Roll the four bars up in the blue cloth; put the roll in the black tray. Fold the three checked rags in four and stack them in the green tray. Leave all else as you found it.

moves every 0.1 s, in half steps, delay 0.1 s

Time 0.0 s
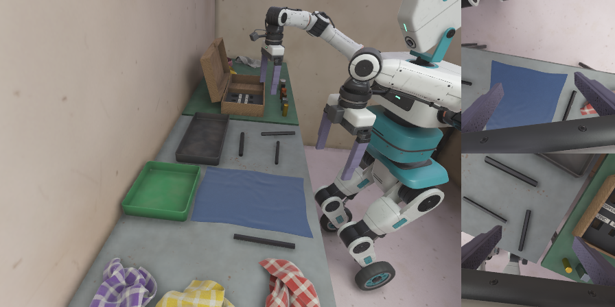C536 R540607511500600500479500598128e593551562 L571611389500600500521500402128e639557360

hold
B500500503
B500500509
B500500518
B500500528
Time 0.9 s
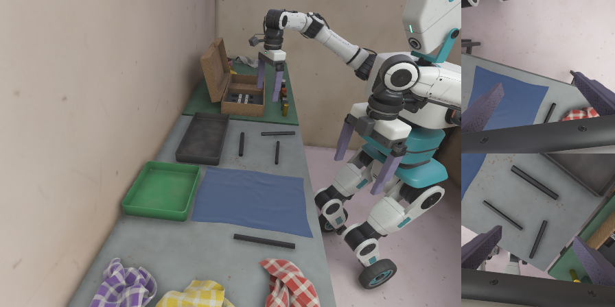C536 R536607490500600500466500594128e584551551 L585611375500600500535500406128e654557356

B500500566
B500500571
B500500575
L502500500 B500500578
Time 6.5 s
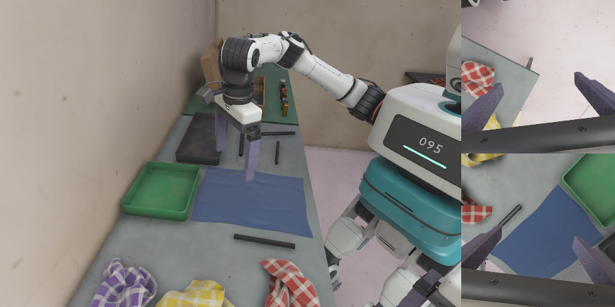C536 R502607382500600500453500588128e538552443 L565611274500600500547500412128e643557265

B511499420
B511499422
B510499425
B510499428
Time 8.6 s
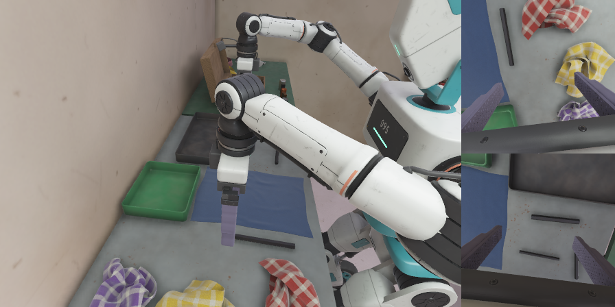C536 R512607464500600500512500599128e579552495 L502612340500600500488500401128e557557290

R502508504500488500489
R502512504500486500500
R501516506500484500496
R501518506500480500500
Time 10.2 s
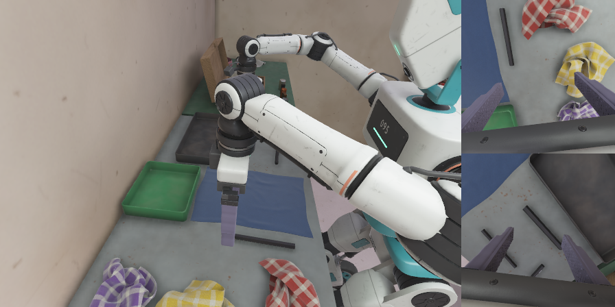C536 R513625472500600500439500579087e581562504 L502612340500600500488500401128e557557290

R503532512500464500495
R503530512500464500500
R503530512500464500496
R501528510500466500500
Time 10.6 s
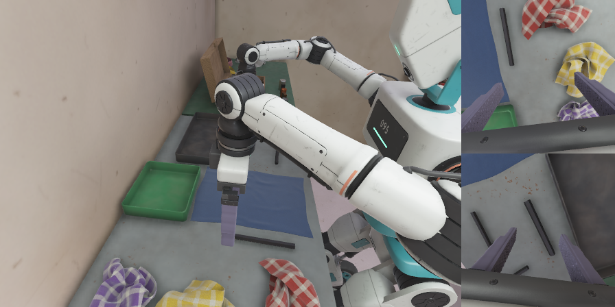C536 R514632475500600500419500559077e582566506 L502612340500600500488500401128e557557290

R501526510500468500495e505508507
R503524510500470500500e505506507
R503524510500472500496e505508507
R501524510500474500500
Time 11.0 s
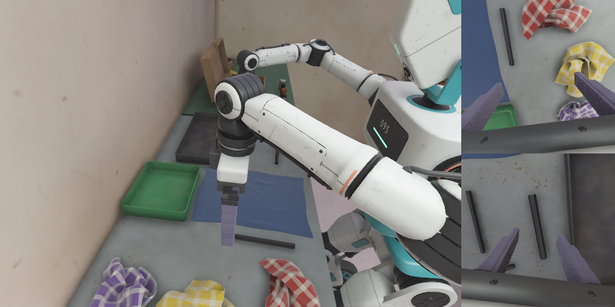C536 R514638477500600500407500537068e583569507 L502611340500600500488500401128e556557290

R501520508500474500495
R501516506500478502500
R501516506500482502495
R501514506500484500500
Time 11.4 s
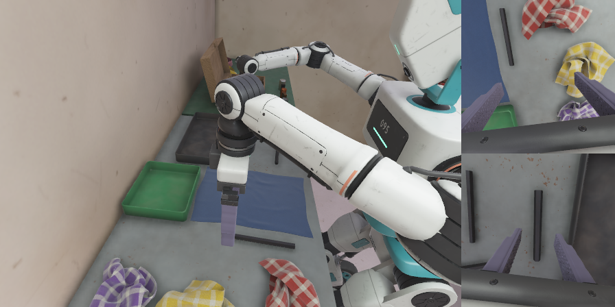C536 R514642479500600500402500519059e583571509 L502612340500600500488500401128e557557290

R502510504500486498496
R500506502500492500500
R500504502500496500500
R502502502500498500500
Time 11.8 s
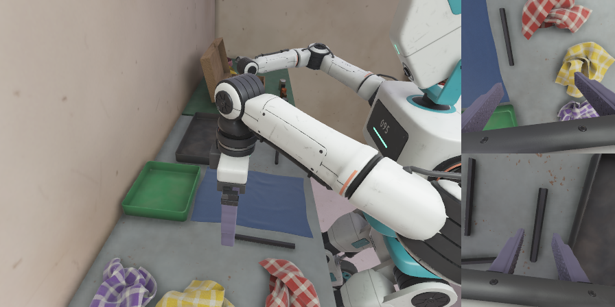C536 R515645480500600500400500509050e584572509 L502612340500600500488500401128e557557290

hold
R500500500
hold
R500502500500500500496
R500510500
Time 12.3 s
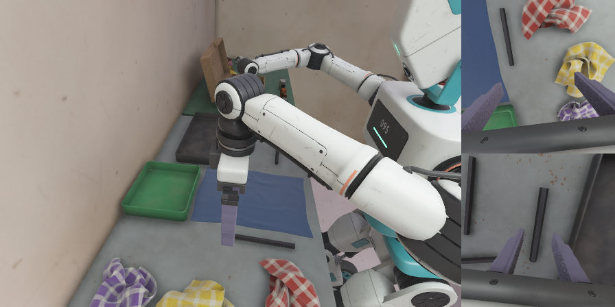C536 R515645480500600500400500508050e584572509 L502612340500600500488500401128e557557290

R500518500500500500493
R500530500
R502540500500500500496
R502546500
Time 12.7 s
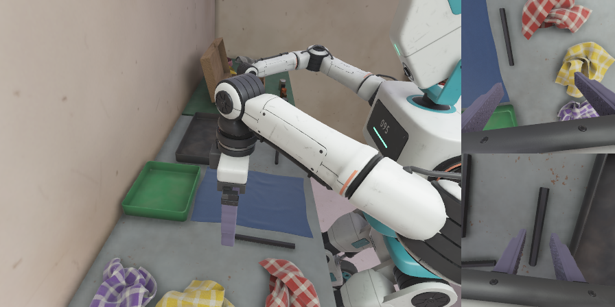C536 R515650480500600500400500508039e583574510 L502612340500600500488500401128e557557290

R500544500500500500497e498510500
R500534500
R500522498
R500512498
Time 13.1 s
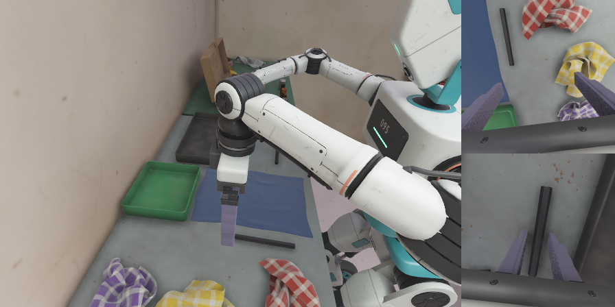C536 R515658480501600500400501508036e583577509 L502612340500600500488500401128e557557290

hold
hold
R500500500500500500491
hold
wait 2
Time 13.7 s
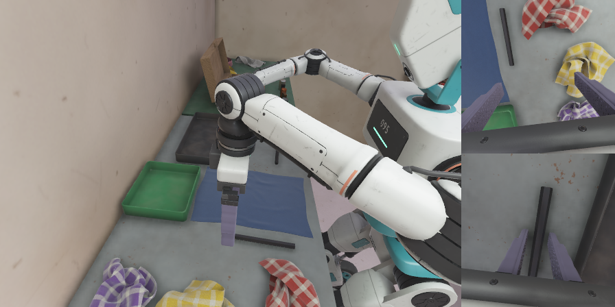C536 R515659480500600500400500508036e582577509 L502612340500600500488500401128e557557290

hold
hold
R500500500500500500491
hold
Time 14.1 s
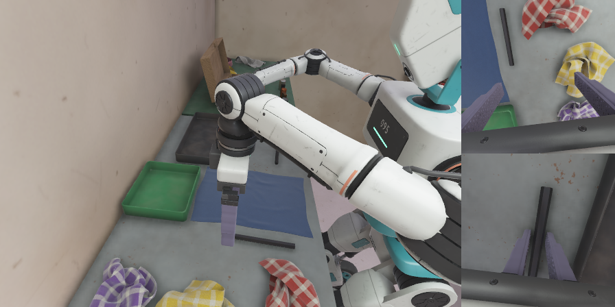C536 R515659480500600500400500508019e582577509 L502612340500600500488500401128e557557290

hold
R502500500500500500491
hold
hold
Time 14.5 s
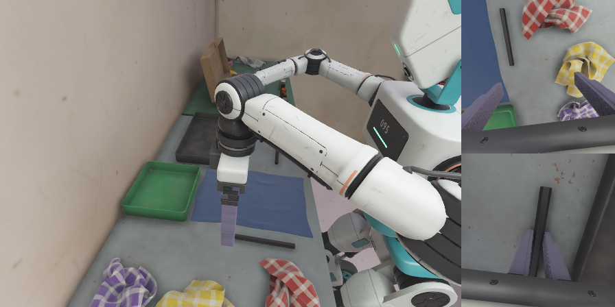C536 R515659480500600500400500508018e582577509 L502612340500600500488500401128e557557290

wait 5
R500488498
R498476496
R497462492
R497454488
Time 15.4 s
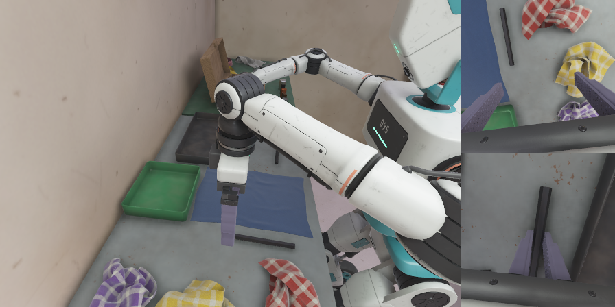C536 R515656479500600500400500508018e583577509 L502612340500600500488500401128e556557290

R498460484
R496470479
R497484473
R494492465
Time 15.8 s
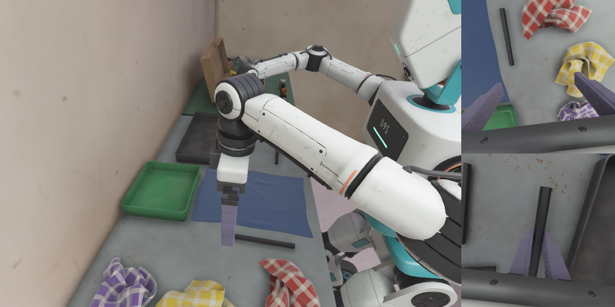C536 R514649475500600500400500508018e582574508 L502612340500600500488500401128e557557290

R491498453e480492480
R489500440e471490471
R486500428500502500500e464492462
R483498420e459498455
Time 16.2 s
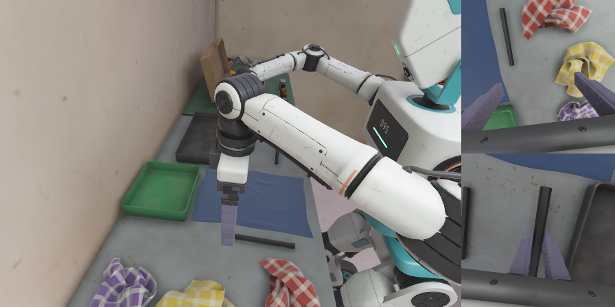C536 R512649464500600500400500508018e577572504 L502612340500600500488500401128e556557290

R480498411e459494449
R478498407
R478500405500502502500
R479500403
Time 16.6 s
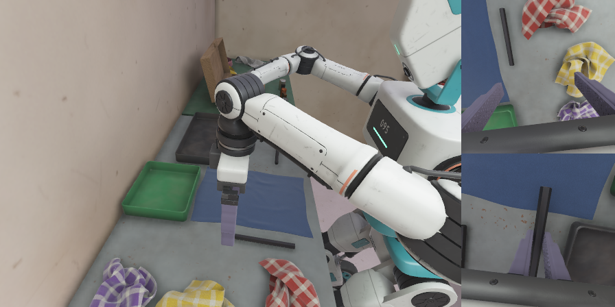C536 R508649445501600500400501509018e568572492 L502611340500600500488500401128e556557290

R478498405
R480500407e466502426
R481500413500502500500e472498424
R483498420e476504427
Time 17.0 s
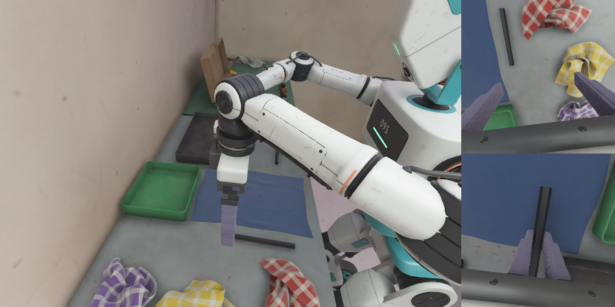C536 R504649424500600500400500510018e559573477 L502612340500600500488500401128e556557290

R484500430e483506436
R487500440
R491500457
R493502469
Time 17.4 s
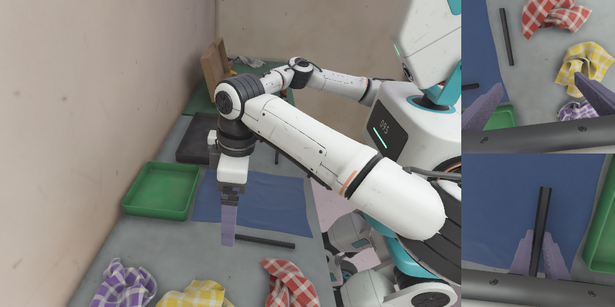C536 R500650410501600500401501511018e555574462 L502612340500600500488500401128e556557290

R496506481
R497510490
R499518494
R501524494
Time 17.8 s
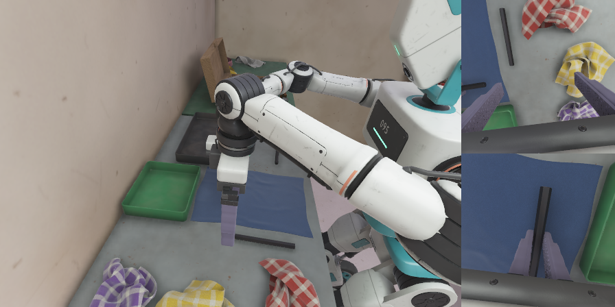C536 R500652406500600500401500511018e554576457 L502612340500600500488500401128e556557290

R501526494
R498522496
R500518498
R500512498
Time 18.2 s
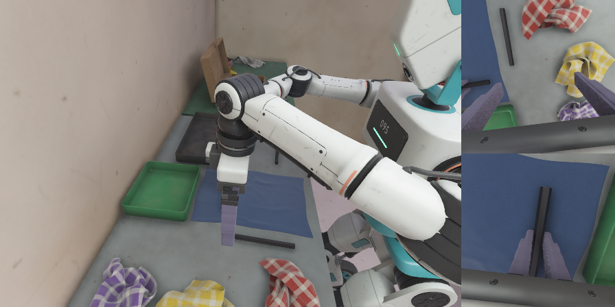C536 R500657405500600500401500511018e554579456 L502612340500600500488500401128e557557290

R500506498
hold
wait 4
R500498500500500500510
hold
